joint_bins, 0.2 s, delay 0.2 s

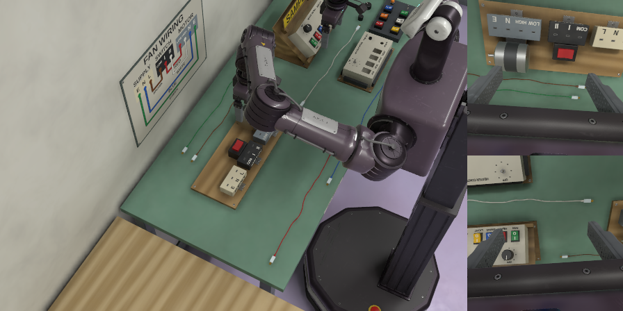R joints -24 125 26 122 -70 25 141, 404 -315 252, -1 0 -100, 0 100 0, 110. L joints 111 15 -112 84 -76 22 158, 524 53 217, -1 0 -100, 0 100 0, 110. Torso joints 756. Base. Camera -8 1092 1667, 28 -49 -83, -88 -47 -2

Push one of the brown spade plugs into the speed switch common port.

128 128 128 129 128 128 129 255 128 129 128 129 128 128 128 255 128 134 131 128
